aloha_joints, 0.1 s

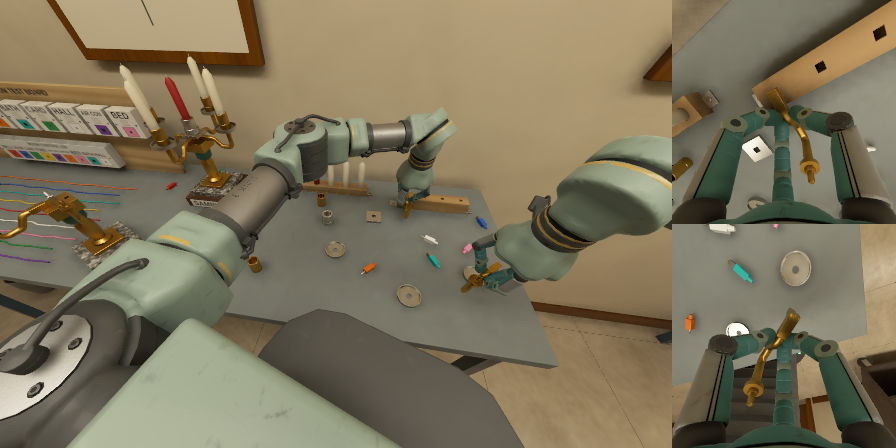R joints 112 38 -103 127 -110 92 3, 413 -132 127, 14 5 -99, -54 -83 -12, 5, tips 0 -19 146, 5 3 145, -6 3 145. L joints 90 11 -92 63 -132 101 -53, 655 71 51, 21 7 -98, 28 -96 0, 6, tips 0 15 146, 7 -7 144, -5 -6 143. Torso joints 324. Base. Camera 99 34 498, 61 30 -73, 44 -90 0
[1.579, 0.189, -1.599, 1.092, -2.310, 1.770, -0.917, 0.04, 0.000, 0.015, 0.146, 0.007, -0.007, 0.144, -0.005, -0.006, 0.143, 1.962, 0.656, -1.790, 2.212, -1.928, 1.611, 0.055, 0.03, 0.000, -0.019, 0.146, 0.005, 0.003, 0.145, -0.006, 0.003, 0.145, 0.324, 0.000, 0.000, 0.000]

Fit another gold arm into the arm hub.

[1.591, 0.192, -1.600, 1.101, -2.306, 1.782, -0.918, 0.00, 0.000, 0.000, 0.138, -0.004, 0.003, 0.136, 0.005, 0.003, 0.136, 1.973, 0.670, -1.779, 2.211, -1.914, 1.626, 0.086, 0.08, 0.000, 0.000, 0.136, -0.018, -0.011, 0.126, 0.017, -0.010, 0.126, 0.324, 0.000, 0.000, 0.000]
